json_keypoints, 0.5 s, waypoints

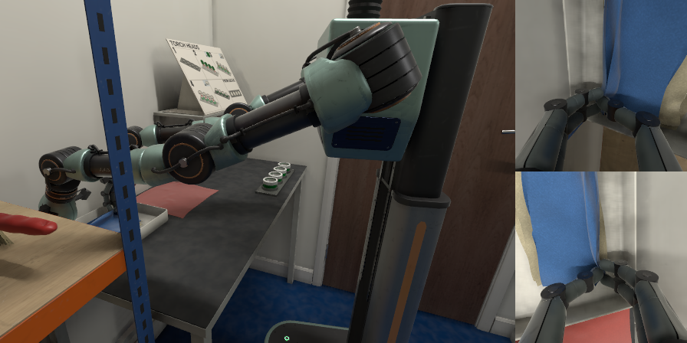R 719 -38 795, 31 12 -94, 94 -22 28, 0, tips 0 -6 142, 12 6 144, -12 6 144. L 759 153 797, 40 -6 -91, -90 19 -40, 0, tips 0 3 141, 12 -5 144, -12 -7 143. Base. Camera 181 679 1216, 12 -93 -34, -99 -14 3
{"right": {"points": [682.5, -51.8, 908.6, 709.9, -35.4, 792.5, 728.6, -39.8, 798.0], "thumb": [0.0, -5.6, 142.0], "index": [11.5, 5.9, 144.4], "middle": [-11.5, 5.5, 144.1]}, "left": {"points": [711.2, 160.6, 906.7, 750.1, 155.3, 792.9, 768.1, 151.6, 801.0], "thumb": [0.0, 3.3, 141.1], "index": [11.5, -5.1, 144.1], "middle": [-11.5, -6.7, 143.4]}, "base": [0.0, 0.0, 0.000]}

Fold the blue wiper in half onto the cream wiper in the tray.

{"right": {"points": [682.6, -51.8, 908.7, 694.6, -31.9, 788.1, 744.2, -43.4, 802.7], "thumb": [0.0, -27.1, 145.9], "index": [11.5, 26.3, 147.3], "middle": [-11.5, 26.4, 147.0]}, "left": {"points": [711.1, 160.7, 906.7, 735.6, 158.4, 786.3, 782.7, 148.6, 807.6], "thumb": [0.0, 27.4, 146.3], "index": [11.5, -25.9, 147.0], "middle": [-11.5, -24.8, 146.7]}, "base": [0.0, 0.1, 0.000]}
